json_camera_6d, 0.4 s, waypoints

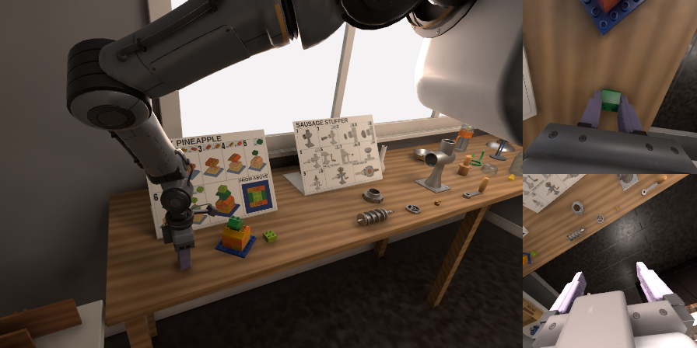R 660 -292 742, -5 89 46, 99 0 10, 94. L -212 234 777, -5 89 46, 40 44 -81, 30. Base. Camera 595, 5 -89 -46
{"right": {"position": [0.660, -0.292, 0.742], "rotation": [-0.089, -0.463, 0.882, 0.995, 0.002, 0.101], "gripper": 0.094}, "left": {"position": [-0.212, 0.234, 0.777], "rotation": [0.915, -0.142, 0.377, 0.400, 0.438, -0.805], "gripper": 0.030}, "base": [0.000, 0.000, 0.000]}

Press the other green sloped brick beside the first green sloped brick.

{"right": {"position": [0.660, -0.292, 0.742], "rotation": [-0.089, -0.462, 0.882, 0.995, 0.002, 0.102], "gripper": 0.094}, "left": {"position": [-0.212, 0.226, 0.772], "rotation": [0.915, -0.142, 0.377, 0.400, 0.438, -0.805], "gripper": 0.000}, "base": [0.000, 0.000, 0.000]}
